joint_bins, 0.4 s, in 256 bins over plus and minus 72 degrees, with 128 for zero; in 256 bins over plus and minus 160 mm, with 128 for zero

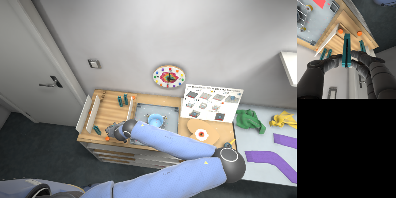R joints 96 71 -120 143 -39 -31 14, 544 -227 244, 43 36 -83, -64 77 0, 17, tips 0 -20 176, 15 20 177, -15 20 178. Torso joints 857. Base. Camera 131 -499 1312, 52 6 -85, 11 -99 0

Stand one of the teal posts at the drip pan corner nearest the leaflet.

130 129 129 129 126 129 130 5 128 128 128 128 128 128 128 128 128 128 128 128 128
